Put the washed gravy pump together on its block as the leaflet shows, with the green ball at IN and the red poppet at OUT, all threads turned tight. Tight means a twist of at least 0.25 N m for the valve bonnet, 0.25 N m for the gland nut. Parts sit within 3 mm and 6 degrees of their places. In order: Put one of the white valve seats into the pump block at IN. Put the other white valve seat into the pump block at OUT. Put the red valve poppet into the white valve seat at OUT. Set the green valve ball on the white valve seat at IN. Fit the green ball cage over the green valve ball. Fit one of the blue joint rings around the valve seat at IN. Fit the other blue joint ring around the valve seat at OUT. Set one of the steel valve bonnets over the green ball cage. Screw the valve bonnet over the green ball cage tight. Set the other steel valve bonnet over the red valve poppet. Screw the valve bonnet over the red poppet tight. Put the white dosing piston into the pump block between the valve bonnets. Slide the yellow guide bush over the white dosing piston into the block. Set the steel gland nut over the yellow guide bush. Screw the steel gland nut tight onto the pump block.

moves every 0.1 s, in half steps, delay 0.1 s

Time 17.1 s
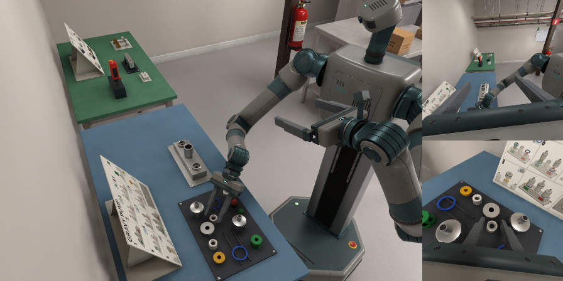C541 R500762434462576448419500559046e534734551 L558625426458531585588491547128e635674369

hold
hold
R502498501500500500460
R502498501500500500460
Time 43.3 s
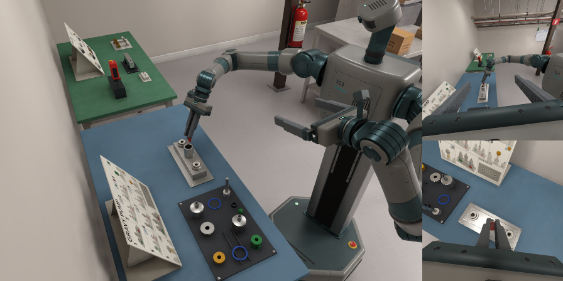C541 R469731527466588467432501573013e530681626 L558625426458531585588491547128e635674369

R457546570501522503500
R468538555501518503500
R479526537499512502500
R488516523500508500500
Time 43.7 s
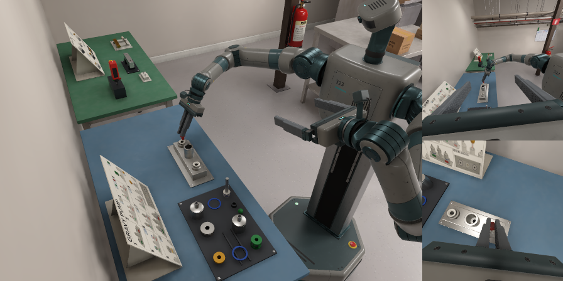C541 R462739538462588472441500581013e534681629 L558625426458531585588491547128e635674369

R496506511
hold
hold
hold
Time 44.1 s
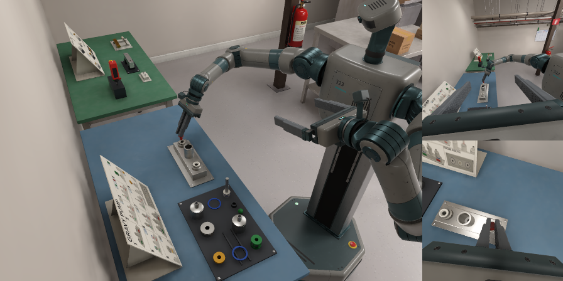C541 R460741540461588473443500582013e534682630 L558625426458531585588491547128e635674369

hold
hold
R506496500
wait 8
R504500501
R504506501
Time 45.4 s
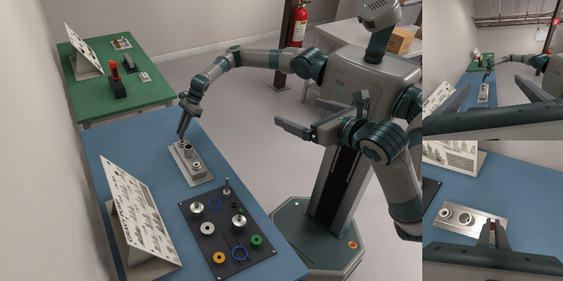C541 R461741540461588473443500582013e534682630 L558625426458531585588491547128e635674369

R504514501
R504518501
R504522501
R504524501
